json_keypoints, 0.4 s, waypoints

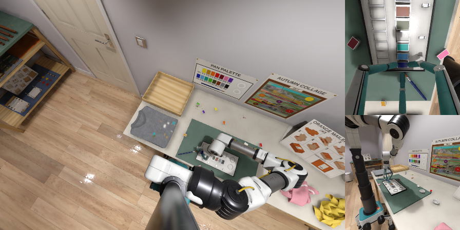R 255 -134 844, 0 14 -99, -85 51 7, 27, tips 0 -20 199, 19 11 199, -15 9 199. Base. Camera 25 13 2039, 33 15 -93, 40 -92 0
{"arm": {"points": [254.8, -150.0, 962.6, 274.7, -145.6, 842.0, 234.6, -121.5, 845.4], "thumb": [0.0, -20.3, 199.1], "index": [18.7, 10.6, 199.0], "middle": [-15.3, 8.9, 199.4]}, "base": [0.0, 0.0, 0.000]}

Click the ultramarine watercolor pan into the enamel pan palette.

{"arm": {"points": [254.5, -152.3, 948.5, 266.1, -142.8, 828.7, 242.7, -128.7, 830.7], "thumb": [0.0, -10.3, 199.1], "index": [9.6, 5.6, 199.0], "middle": [-7.4, 4.9, 199.4]}, "base": [0.0, 0.3, 0.000]}
